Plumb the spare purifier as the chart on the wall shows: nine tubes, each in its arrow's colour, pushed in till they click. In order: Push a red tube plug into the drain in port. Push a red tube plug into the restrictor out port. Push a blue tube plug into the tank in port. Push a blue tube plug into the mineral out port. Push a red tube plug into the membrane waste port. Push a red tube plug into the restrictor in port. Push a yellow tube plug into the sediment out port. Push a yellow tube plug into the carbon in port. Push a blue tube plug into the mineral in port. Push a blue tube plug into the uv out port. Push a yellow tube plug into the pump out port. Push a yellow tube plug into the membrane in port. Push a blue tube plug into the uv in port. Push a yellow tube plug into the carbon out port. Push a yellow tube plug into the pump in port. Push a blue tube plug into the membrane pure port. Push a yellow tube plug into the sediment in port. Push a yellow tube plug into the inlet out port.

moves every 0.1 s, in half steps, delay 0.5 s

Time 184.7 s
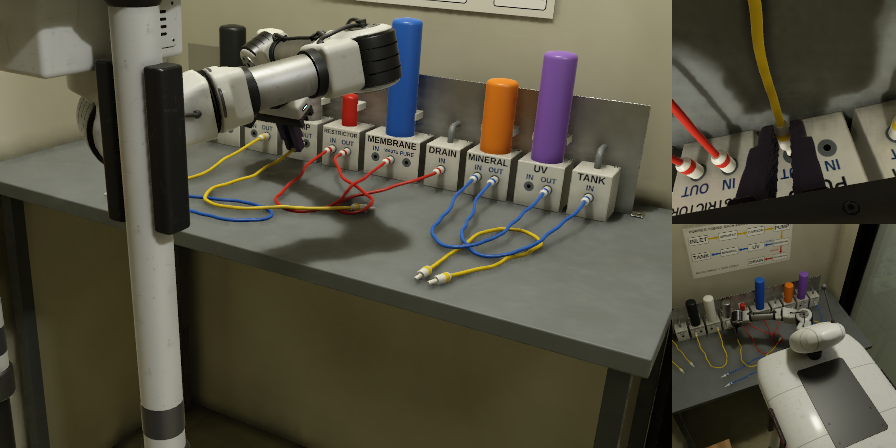C522 R484613641526587543414500551012e512550538

R505500509
R506500510
R509500511
R509500515
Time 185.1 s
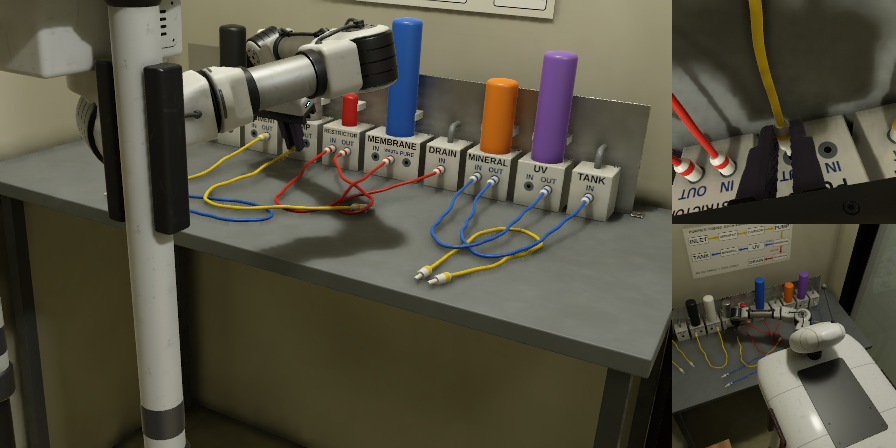C522 R484613642521591535414500551012e511551540

R512500521
R516500527e490500515
R517500529e491498512
R518500531
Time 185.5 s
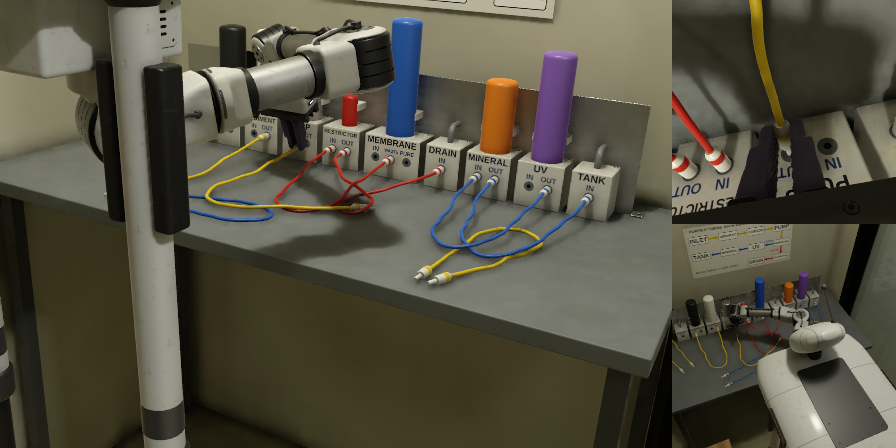C522 R485613644521592535414500551012e510552542

R518502526
R516502523
R508502509
R499502498
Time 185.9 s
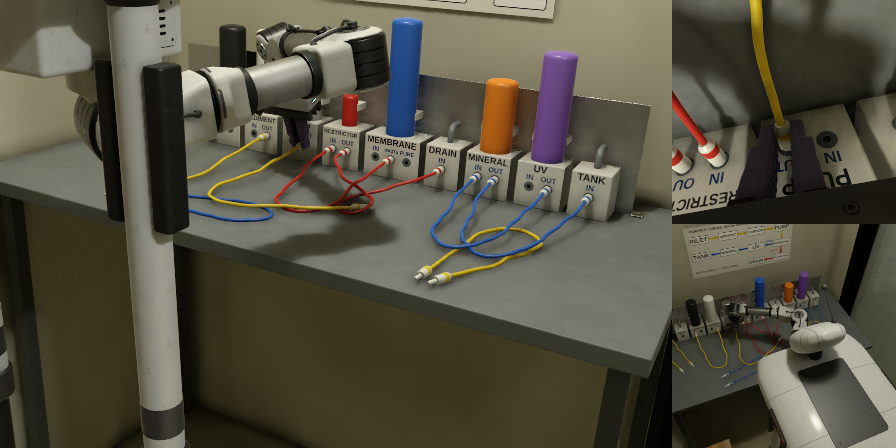C522 R487613647520593532414500551012e508552544

R497502495
hold
hold
R500500496500500500513
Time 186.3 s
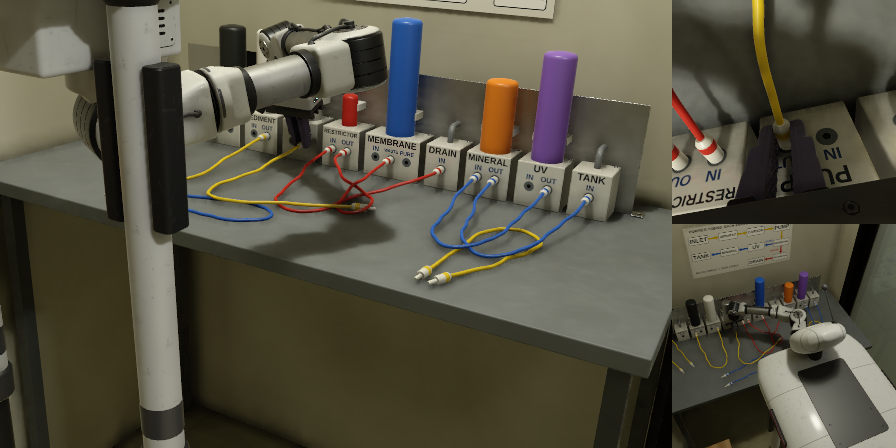C522 R487613647519593532414500551012e508552545

hold
hold
hold
R499498498498502501500
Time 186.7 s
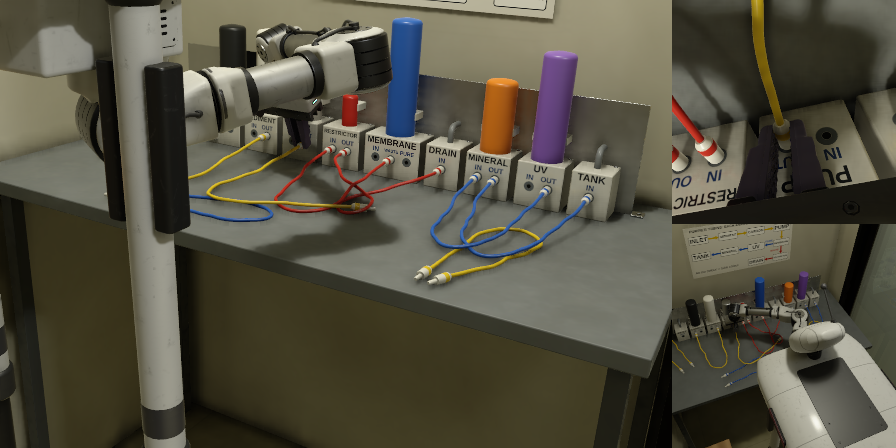C522 R487613647521591535414500551012e509552543

R499488487500506500500
R503476470502510499500
R514472438502524499500e518466459
R526476410502538499505e523460444
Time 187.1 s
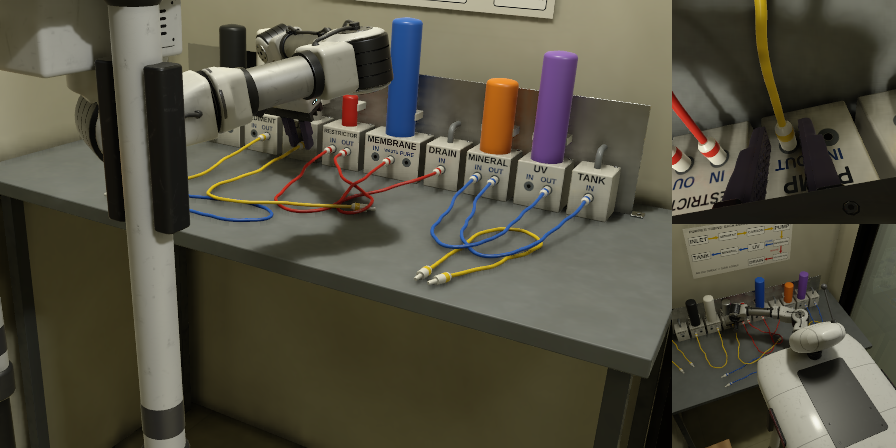C522 R487613646521591535414500551025e510552543

R535486388502550496500e528464430
R541494378504556495500e528470425
R543500374504558495500e523474426
R545500373502558496500e519474426
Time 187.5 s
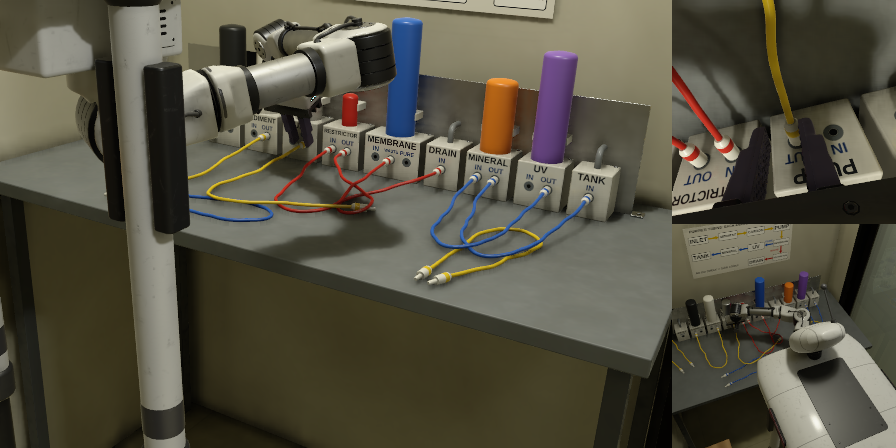C522 R488609640524591534419500558025e512548538

R545500373501558495500e515478428
R545500373501558495500e510480431
R541502382500556496500e509484434
R538504396500548496500e506488440
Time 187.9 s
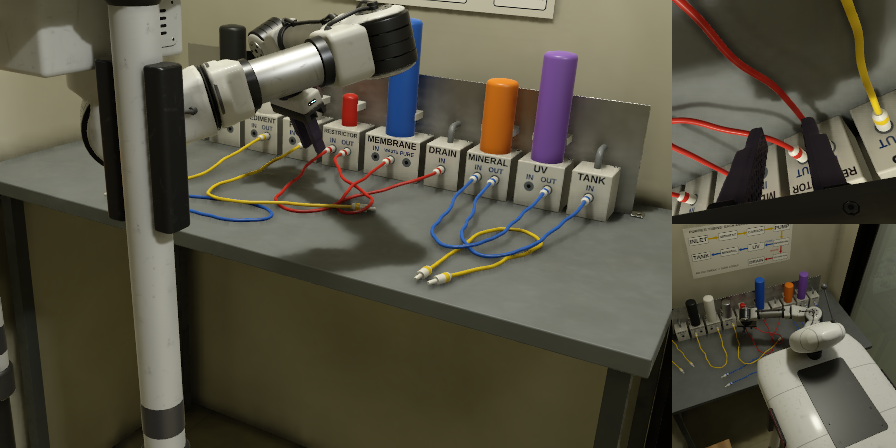C522 R496607615538589525446500584030e517541523

R527508428498534497500e504494460
R519510458499520498500e503500477
R509508483
R503504493500504500500
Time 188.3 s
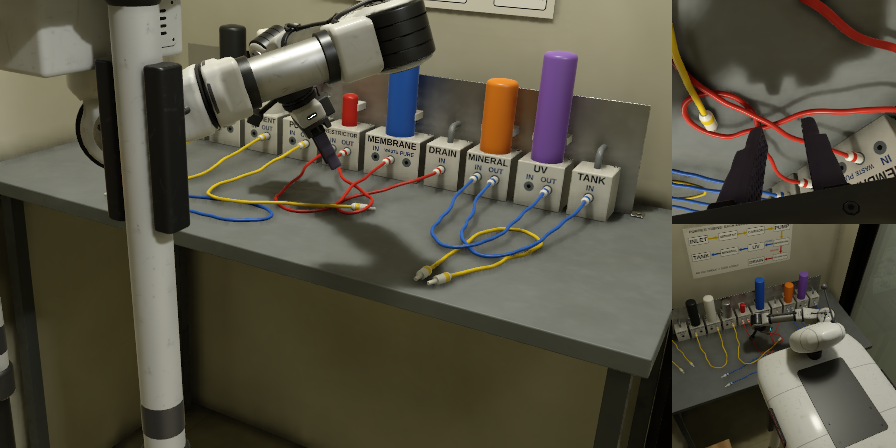C522 R504607589548587508484499599030e520537508

hold
hold
R492516491499494505488
R486532480500492512500
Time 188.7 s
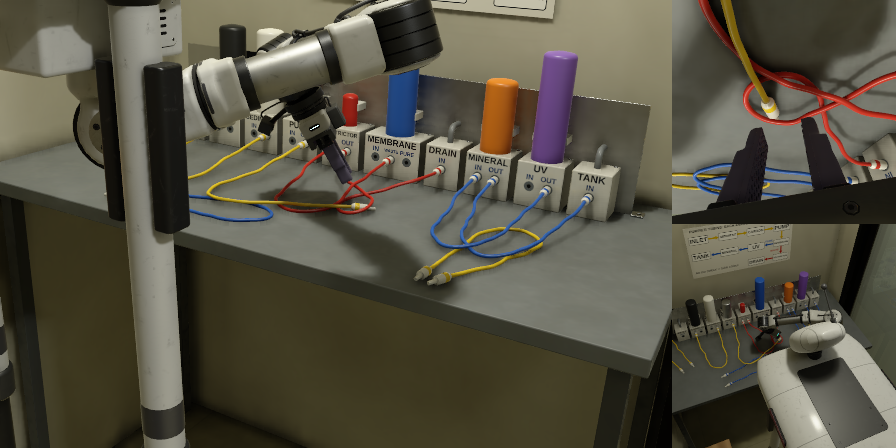C522 R509609579550587500501500600030e520536501

R497540483500492512500
R512538493498496508500
R521534499499498505500
R523528500e502510492
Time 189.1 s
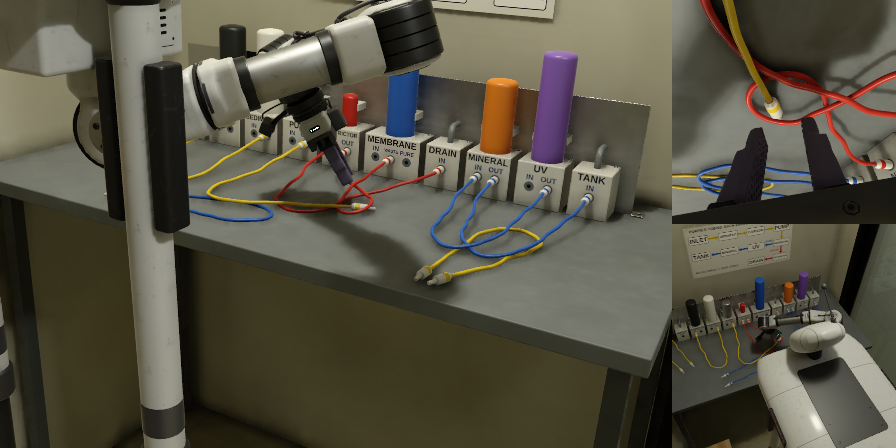C522 R508610578549587500500500600030e521537501

R518518499
R513510499
R512506500
R513506502
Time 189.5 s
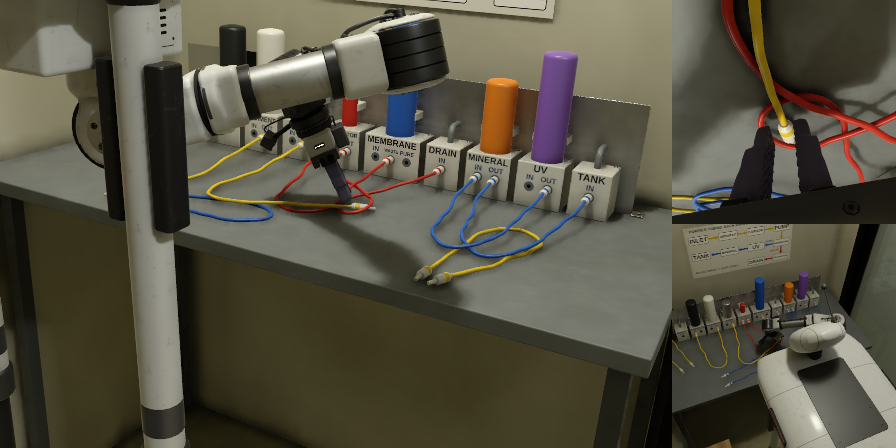C522 R509618576543590501497501600018e523543497

R510506501
hold
R504506500502500499482
hold
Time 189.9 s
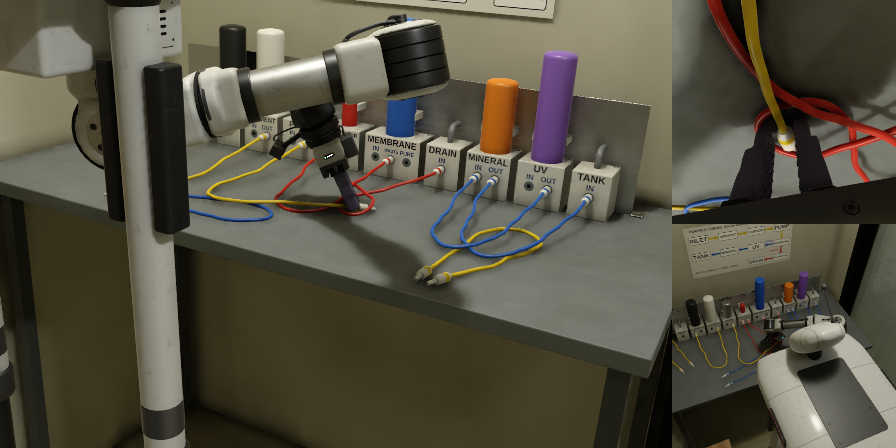C522 R513620576543590501497500600018e523544496

hold
hold
R502506503500500500500
R502506503
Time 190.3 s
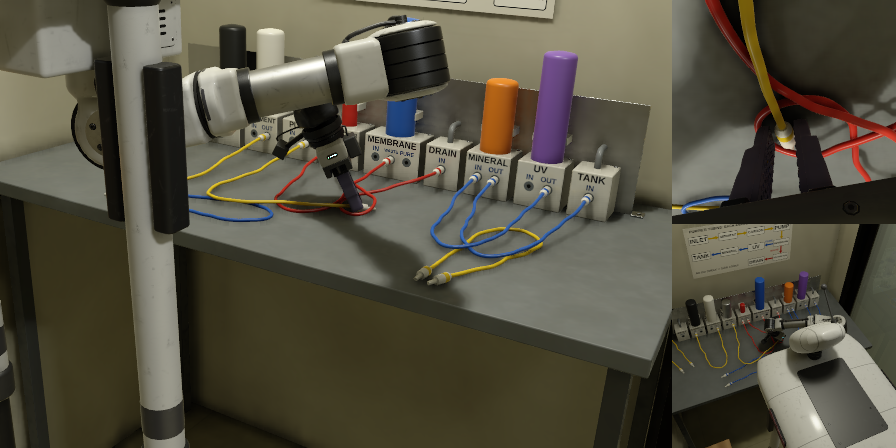C522 R513620576543590501497500600018e523544495

hold
hold
R492490502
R481472504502498499500
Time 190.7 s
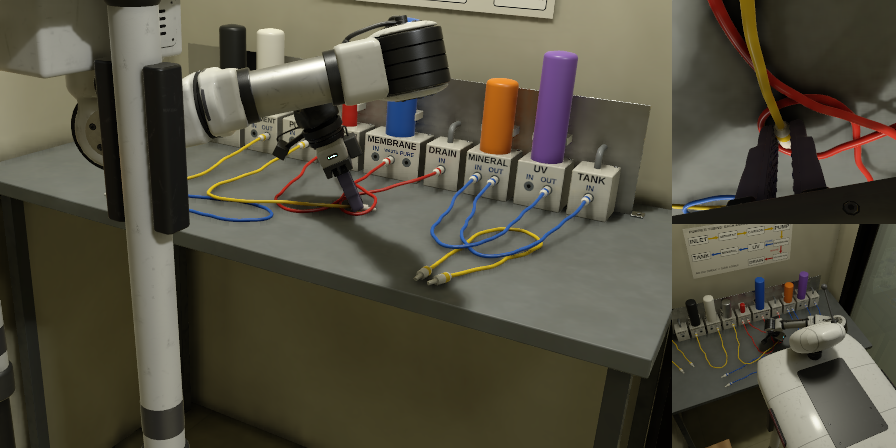C522 R514620576543590501497501600012e523544495

R470444513502490499500
R466428529499480498500e489462513
R481436558501462497500e488468523
R502458585500444496500e496488524
R518480601501432495500e502510520
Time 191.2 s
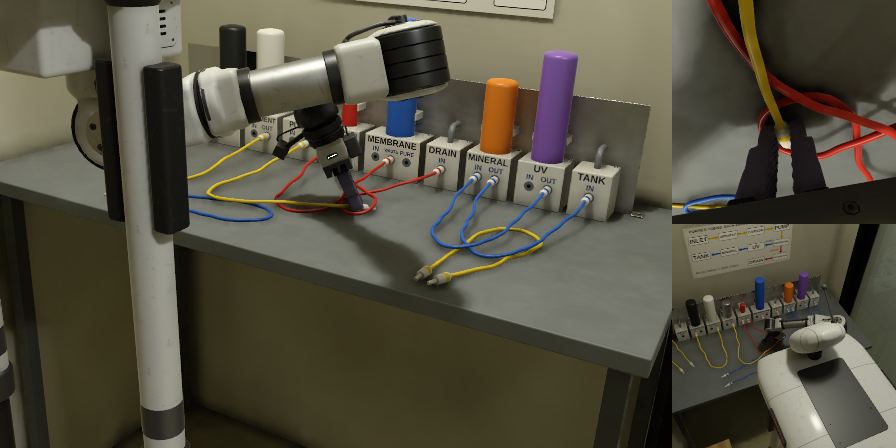C522 R513620576543590501497501600012e523543495

R530494608504428495500e506524518
R533500610504426495500e508530516
R534506608504428495500e508538521
R530520594505440497500e509546523
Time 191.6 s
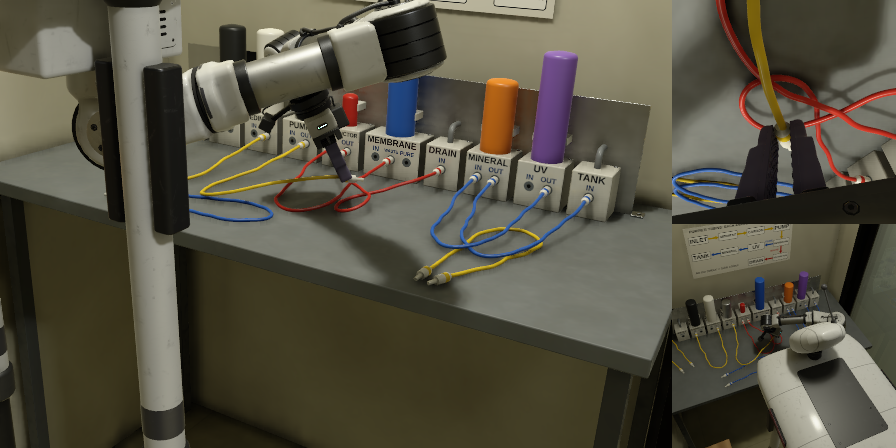C522 R508606585543590510477500597012e521537499

R526534575503454498500e507546524
R518536545503474498500e504534519
R509532523502490499500
R504518507
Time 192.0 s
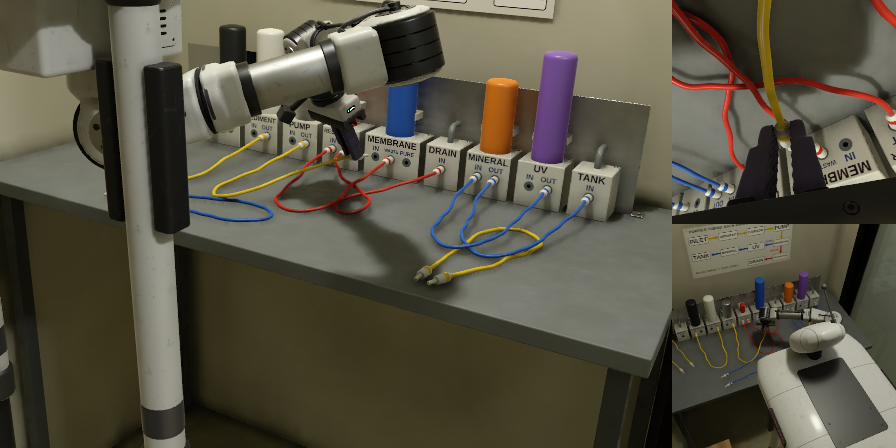C522 R514605607535588532432501573012e522543504

hold
R502502499500500500500
R500500500
hold
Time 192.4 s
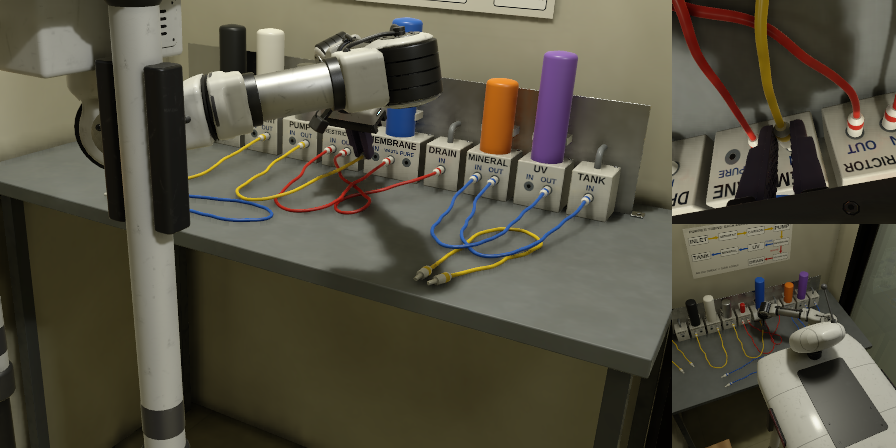C522 R518611620526587543414500552012e523550508

R501502502505500497500
R503504505509500495500
R504504507508500498500
R505500509
R506500510500500500500
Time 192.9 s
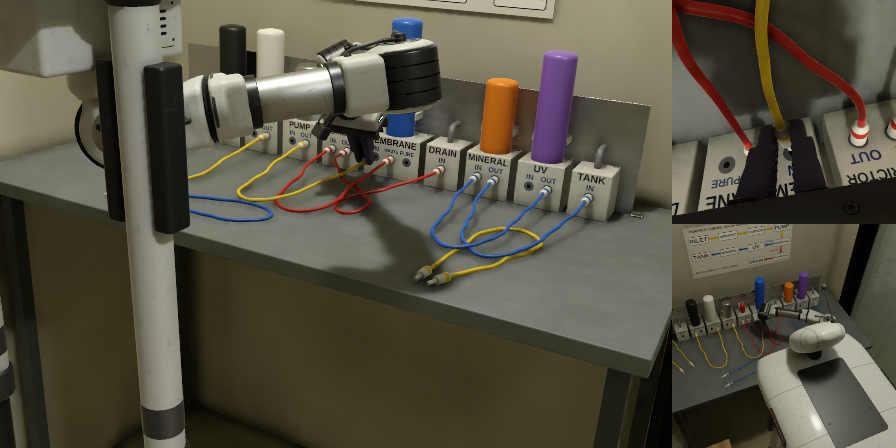C522 R519612621526587543414500551012e523551508

R506500510
R507500512
R508500514
R513500522
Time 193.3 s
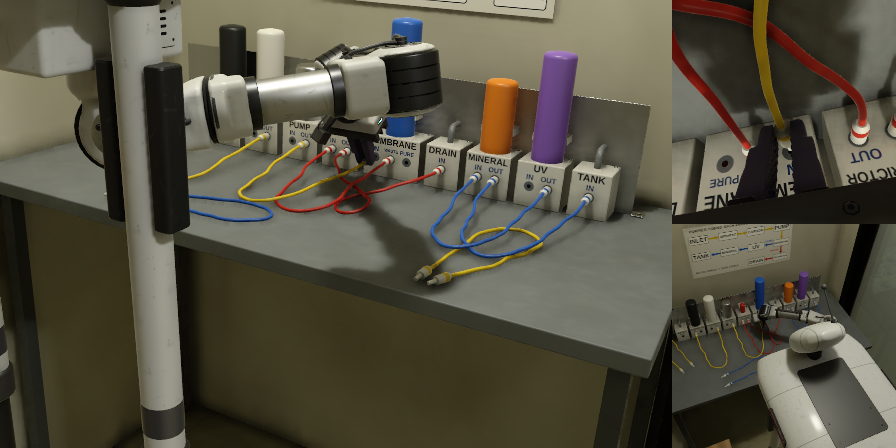C522 R519613622528584547414500551012e523552507

R517502529e496502524
R518500531e496502524
R522500533e496504521
R519500528
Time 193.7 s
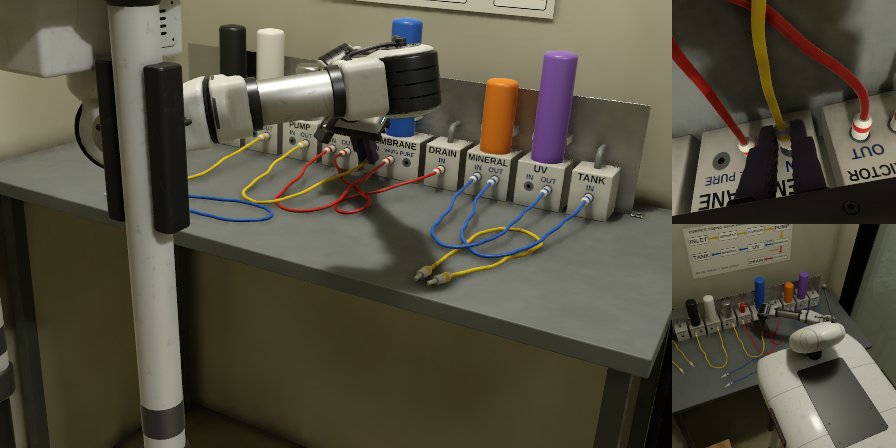C522 R520613624527584546414500551012e523552509

R516500523
R508500509
R501500497
R499500494
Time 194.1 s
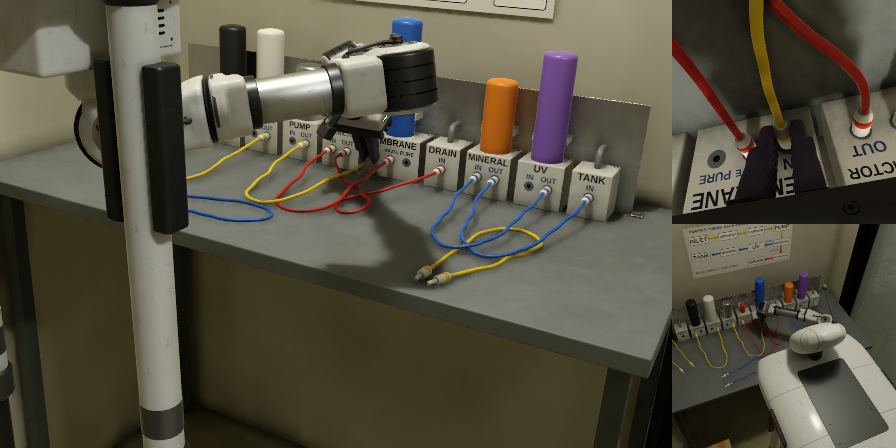C522 R522613626526586544414500551013e522552513

hold
R498500497
hold
R498500497500500500513
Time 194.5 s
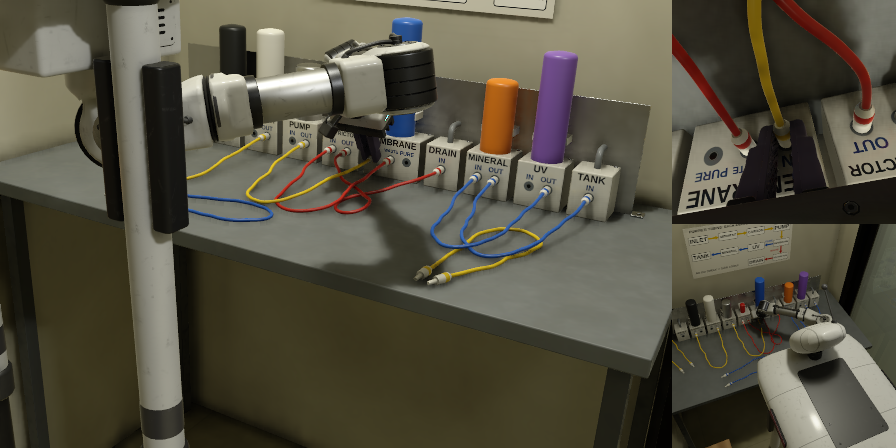C522 R522613627526585545414500551012e523553512

hold
hold
hold
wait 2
R499498498
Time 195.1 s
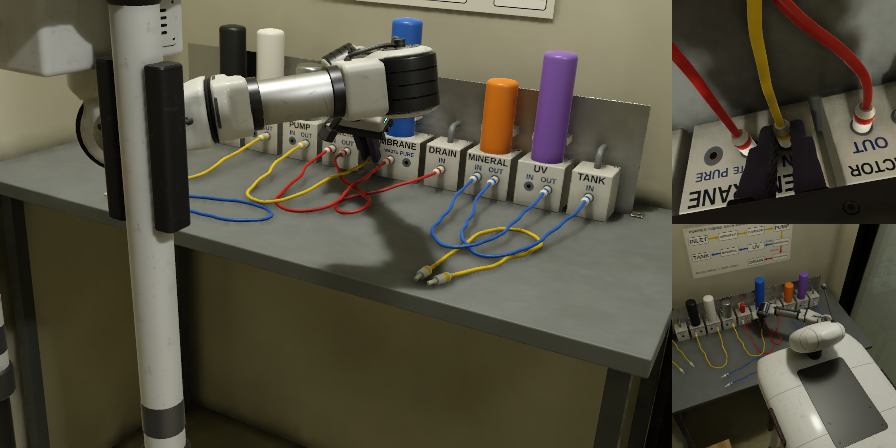C522 R522613626528584547414500551012e523553511

R486486492498494501500
R469474483498486501500e500480484
R435472474500470500500e501482471
R403478467500454500505e503488463
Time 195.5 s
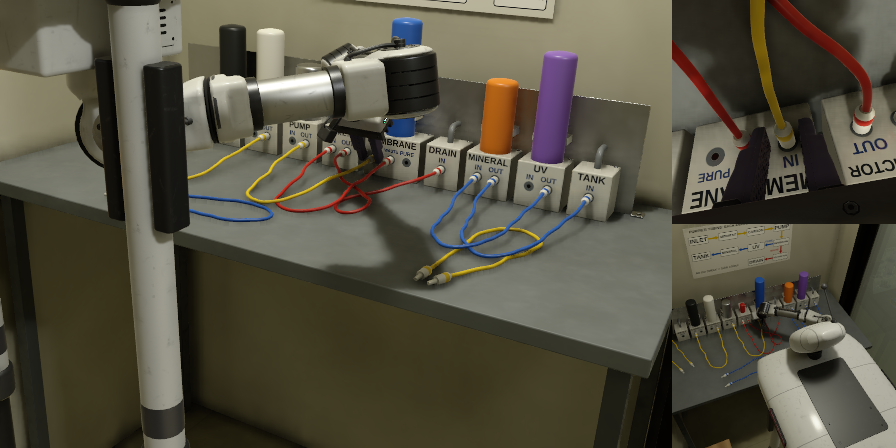C522 R522613626528584547414500551025e523553510

R382490463498442501500e505498465
R371496460498436501500e502502473
R364500460498432501500
R364500460498430501500
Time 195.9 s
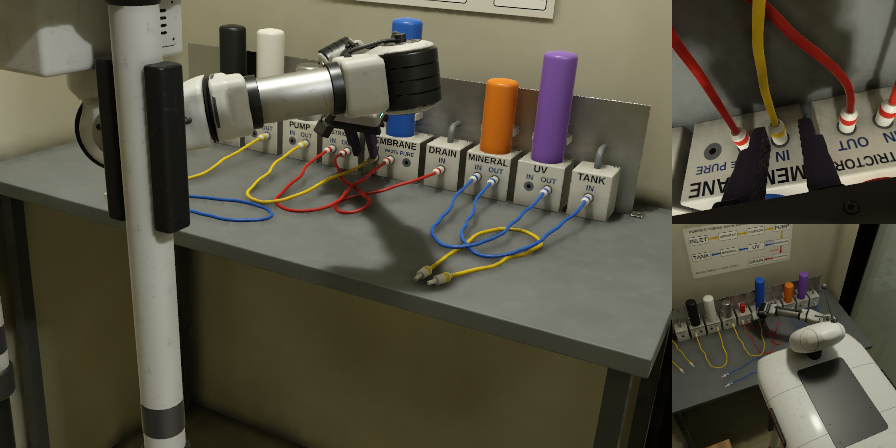C522 R515609623522584549409500541025e523550507

R363500461497430499500
R363500461497432499500e501514521
R363500461498432501500e497514534
R366500459498432501500e494516545
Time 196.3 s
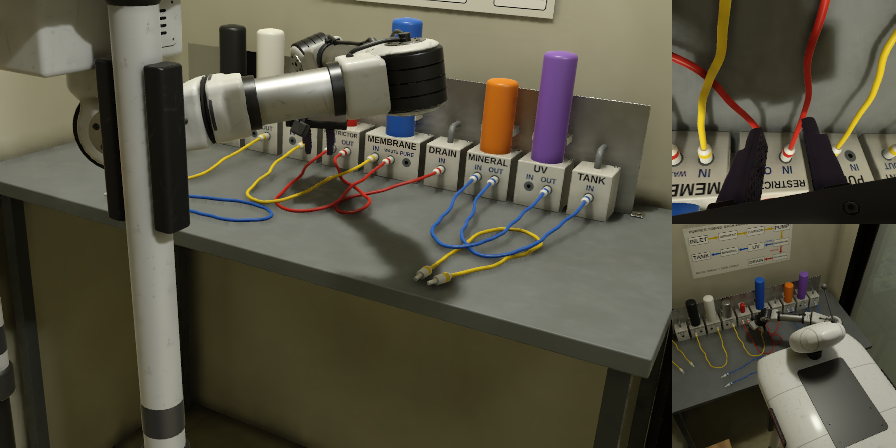C522 R489607615500585553400500499030e524550501

R366500459497430499500e492522561
R367500461497432499500e488520573
R373502464498436501500e482516579
R387504467498444501500
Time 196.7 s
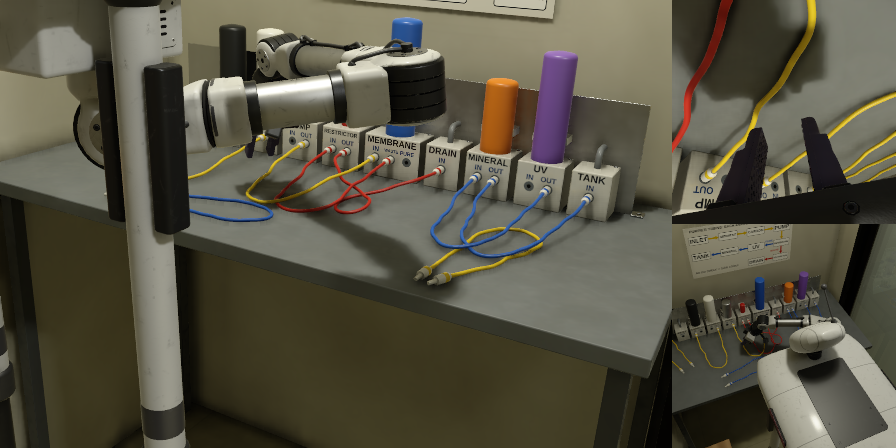C522 R464607608478586547410501457030e524553502

R419508478500460500500
R452510487500478500500
R480508493500490500500
hold
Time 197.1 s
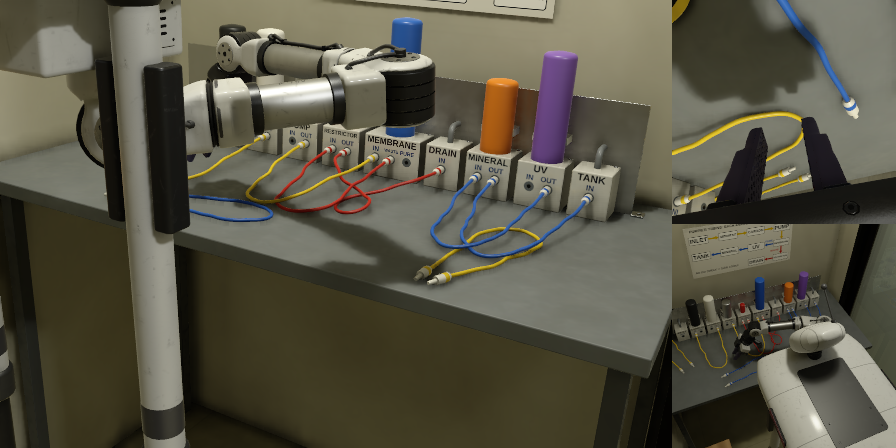C522 R433607598458586528445500416030e522557518

hold
R501500502
hold
hold
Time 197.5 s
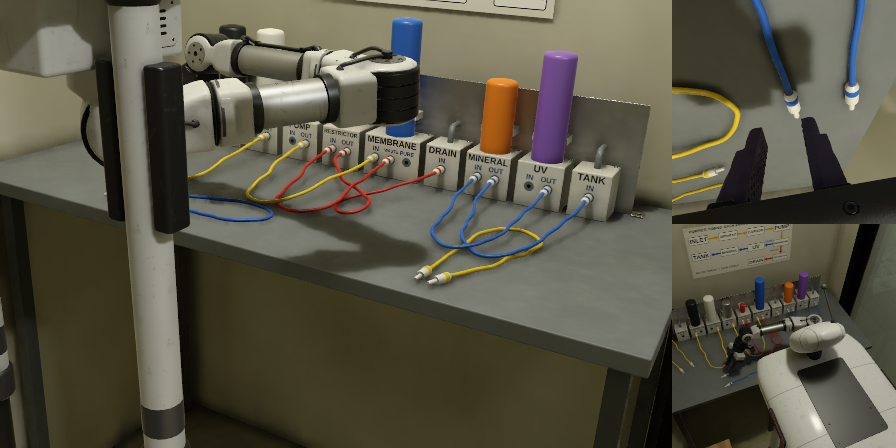C522 R421609595453587518463500407030e519559527

R495518496500498500488
R488536491500496500500
R481544495e493512516
R480540502
R482532506
R486524504
